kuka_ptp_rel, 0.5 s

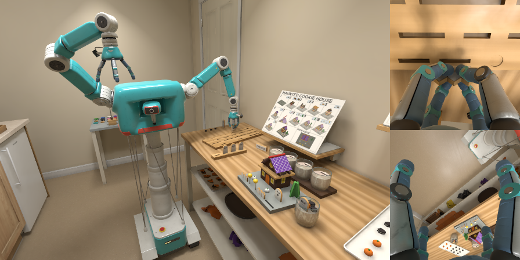R joints 131 62 -81 88 -48 110 151, 371 -194 531, 0 0 -100, 0 100 0, 126, tips 0 -73 123, 72 0 123, 0 72 123, -72 0 123. L joints 25 129 -105 116 -45 16 -86, 42 634 65, 0 0 -100, 80 -61 0, 9, tips 0 10 124, 12 0 123, 0 -12 124, -12 0 123. Torso joints 468. Base. Camera 1337 -236 598, -87 36 -33, 40 92 -5

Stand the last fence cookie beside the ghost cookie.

R: PTP_REL {A1 0.02, A2 -0.18, A3 -0.02, A4 -0.14, A5 -0.01, A6 0.01, A7 0.02}
L: PTP_REL {A1 2.26, A2 12.84, A3 4.12, A4 3.07, A5 2.20, A6 11.69, A7 -3.05}
L: GRIP(0.0)
